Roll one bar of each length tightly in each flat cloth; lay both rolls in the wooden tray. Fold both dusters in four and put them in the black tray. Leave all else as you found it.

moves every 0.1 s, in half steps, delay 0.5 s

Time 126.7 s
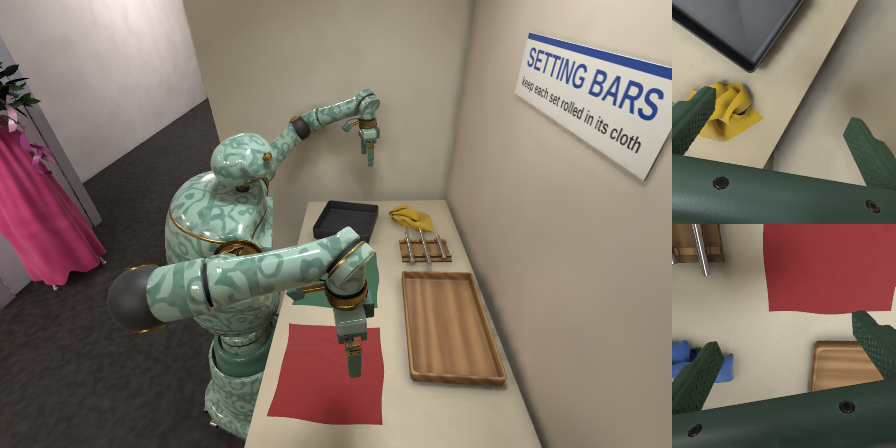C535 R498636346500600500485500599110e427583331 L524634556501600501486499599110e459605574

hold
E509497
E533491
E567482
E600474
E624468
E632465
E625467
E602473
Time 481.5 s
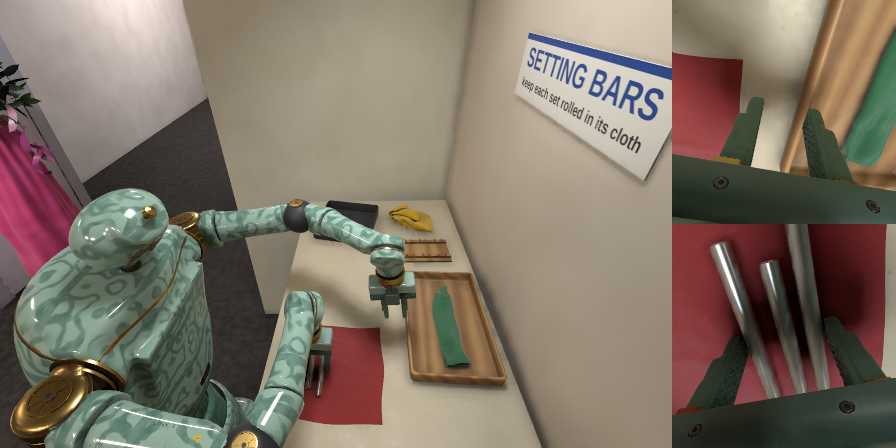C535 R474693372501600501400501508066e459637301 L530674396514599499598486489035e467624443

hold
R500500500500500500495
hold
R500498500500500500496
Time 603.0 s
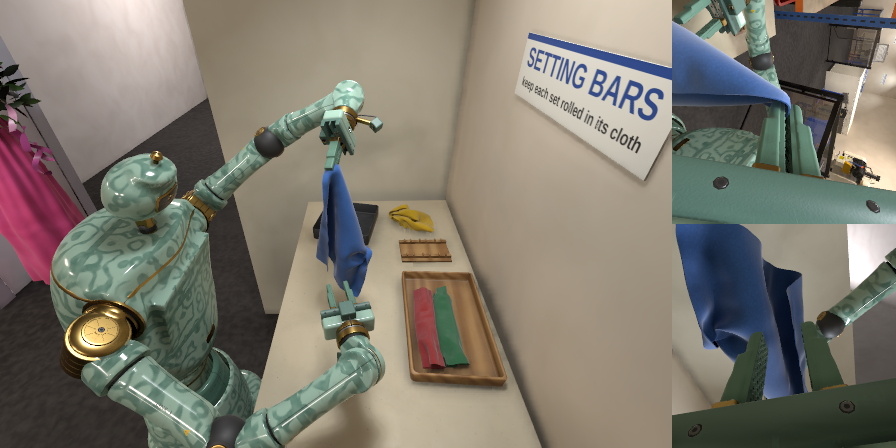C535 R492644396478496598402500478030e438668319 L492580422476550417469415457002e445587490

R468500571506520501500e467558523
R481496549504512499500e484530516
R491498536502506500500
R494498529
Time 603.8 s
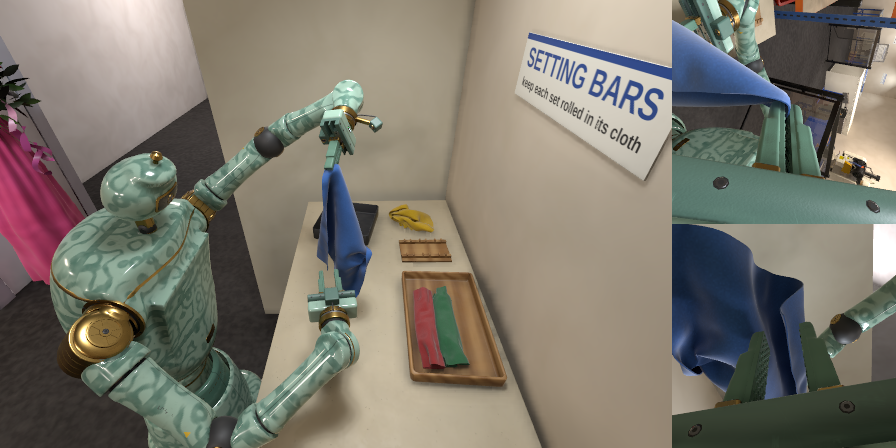C535 R486644410491493599400500491027e433679324 L492580422476550417469415457002e445587490

hold
hold
R498498500500500500493
hold
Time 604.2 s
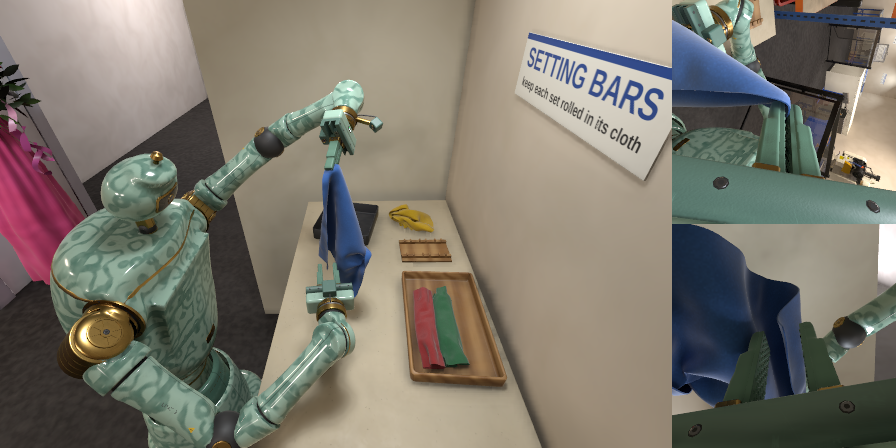C535 R485644415492493599400500491027e433680327 L492580422476550417469415457002e445587490

R498498500500500500494
hold
R498500500500500500494
hold
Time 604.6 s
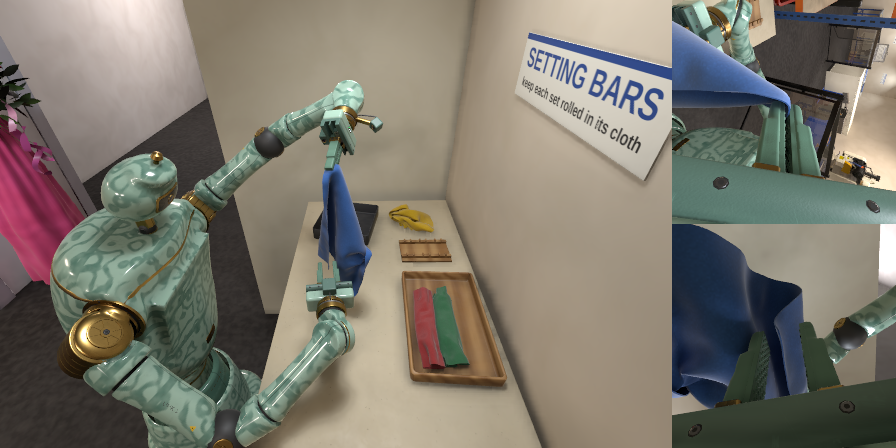C535 R485644416492493599400500492027e434680327 L492580422476550417469415457002e445587490

R498498500500500500497
hold
R500498498500500500497
hold
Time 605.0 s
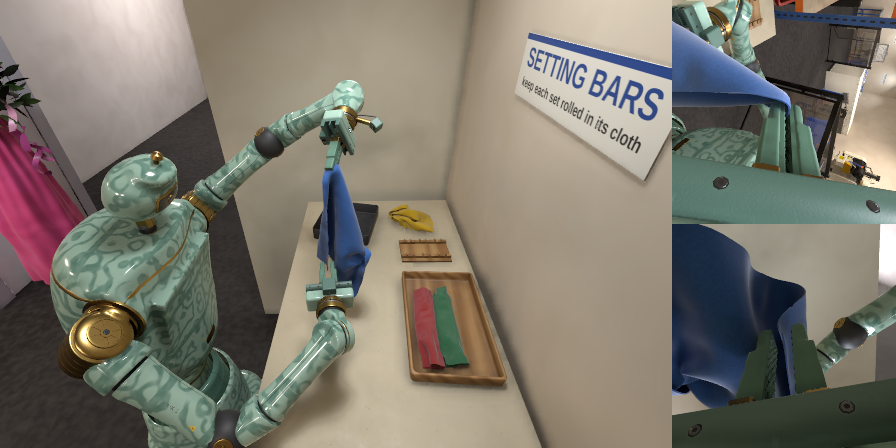C535 R485644416492493599400500492008e434680327 L492580422476550417469415457002e445587490

hold
hold
hold
hold
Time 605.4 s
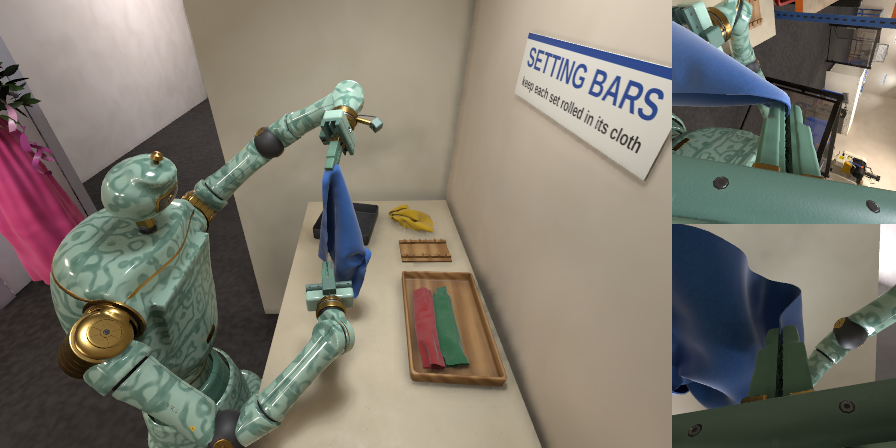C535 R485644416492493599400500492002e434680327 L492580422476550417469415457002e445587490

hold
hold
hold
hold
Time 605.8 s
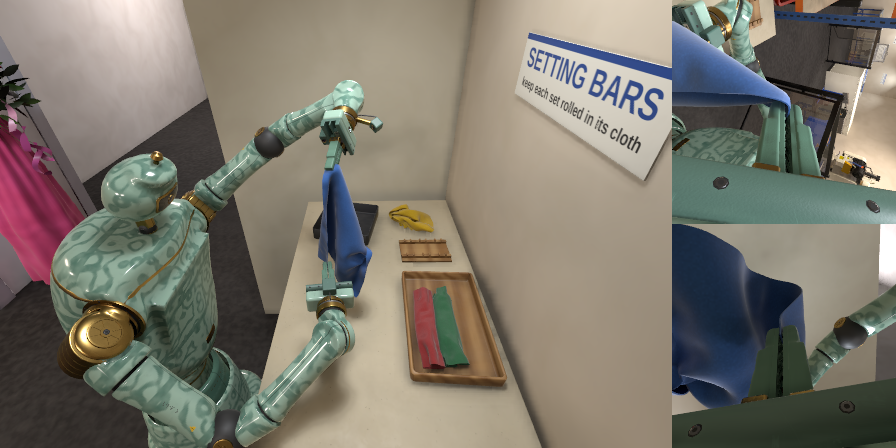C535 R485644416492493599400500492002e434680327 L492580422476550417469415457002e445587490

hold
hold
hold
hold
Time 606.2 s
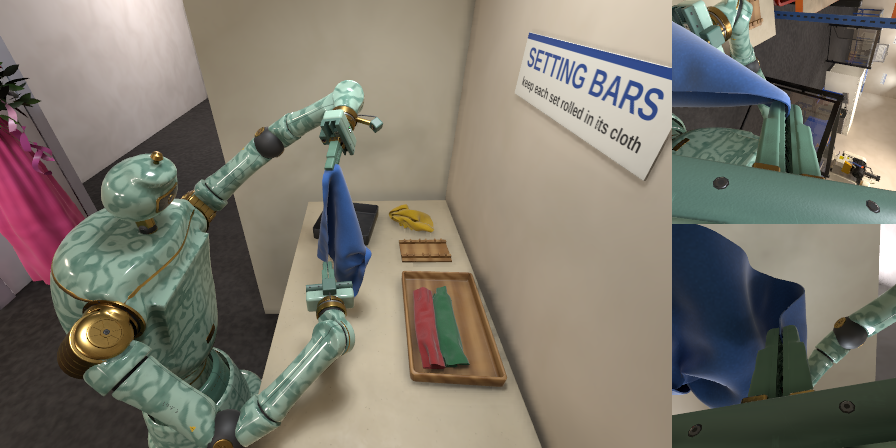C535 R485644416492493599400500492002e434680327 L492580422476550417469415457002e445587490

hold
hold
hold
hold
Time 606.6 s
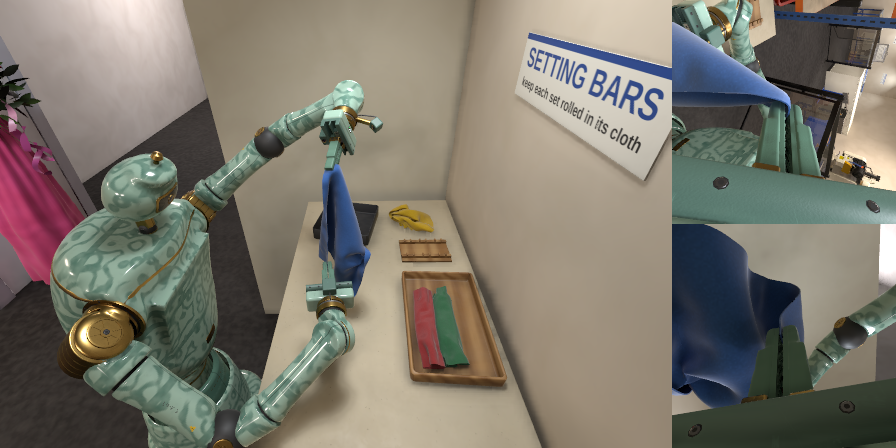C535 R485644416492493599400500492002e434680327 L492580422476550417469415457002e445587490

R498500500
hold
hold
hold
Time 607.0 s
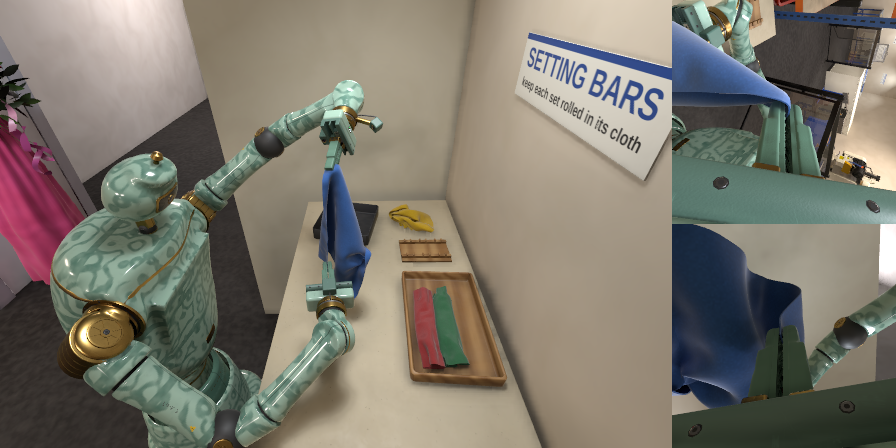C535 R485644416492493599400500492002e434680327 L492580422476550417469415457002e445587490

hold
hold
hold
hold
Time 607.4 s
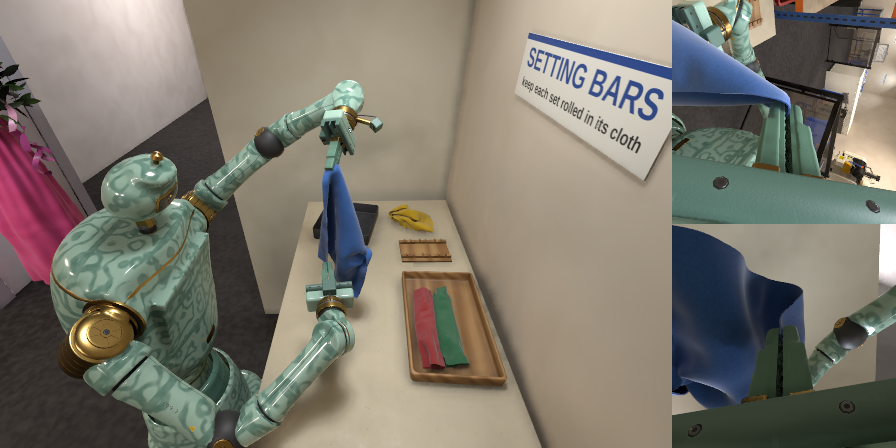C535 R485644416492493599400500492002e434680327 L492580422476550417469415457002e445587490

hold
hold
hold
hold
R497490490491506493500 L494502503
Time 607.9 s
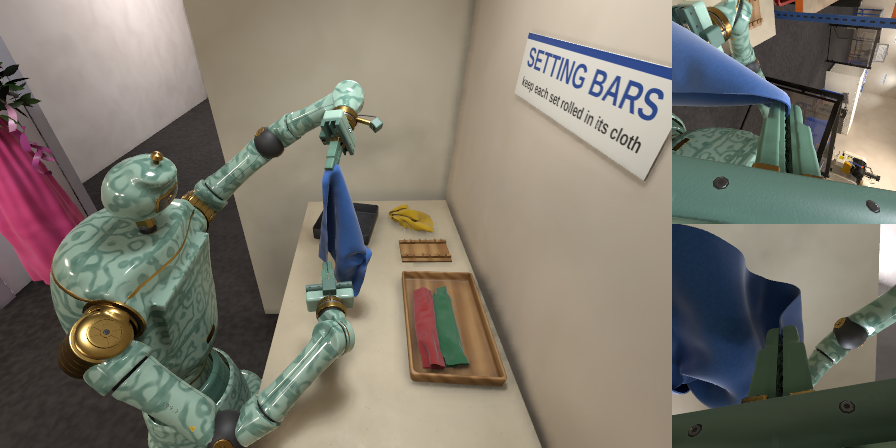C535 R485644416492493599400500492002e434680327 L492580422476550417469415457002e445587490

R493480481480512487500 L491502505498498502500
R490474475475516483500 L489502508498496502500
R490476473476516485500 L491504507498494502500
R492476473476516485500 L493504507
R494478473476514485500 L491504507498496502500
R494476473476514485500 L491504507498496502500
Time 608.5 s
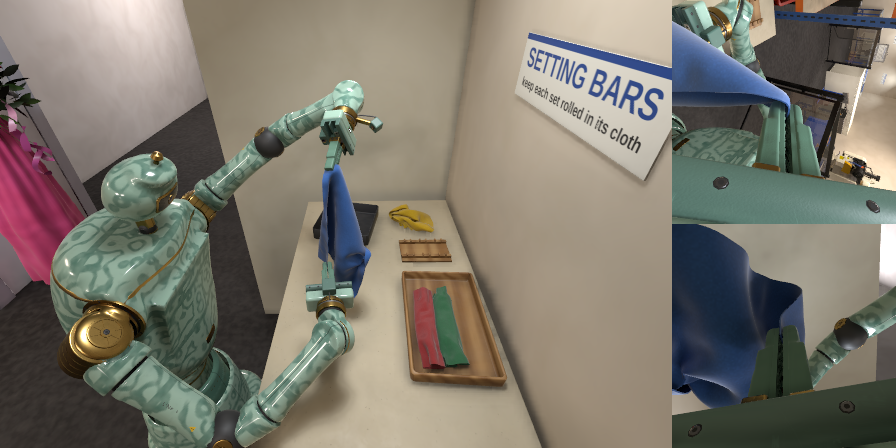C535 R485643415493495600400501493002e434679326 L492580422476550417469415457002e445587490

R492474473476516485500 L491504507498496502500
R492476473476516485500 L491504507500496502500
R492478473475514483500 L491504507500496502500
R494476471476514485500 L491502507498496502500
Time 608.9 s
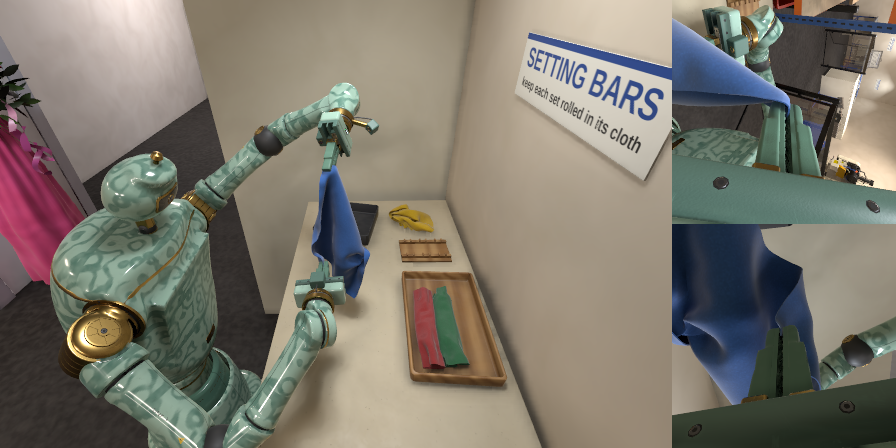C535 R483639410505513599401512504002e434672316 L490582423478549415472414457002e443588496

R494474471476516485500 L491504507498496502500
R492474471476516485500 L491504507498496500500
R492474473476516485500 L491504507498496502500
R492476473476514485500 L493504507498494502500
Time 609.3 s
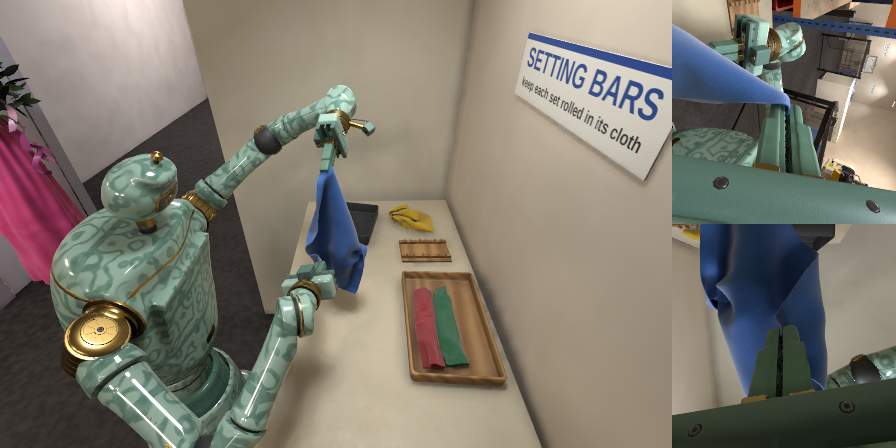C535 R482634404519529594404524512002e435662307 L488583425480548414475413457002e442589501

R494474471476514485500 L493506505
R491474469476516485500 L491504505498496502500
R491472469476516485500 L493504505498496502500
R492474471476516485500 L493506507500496502500
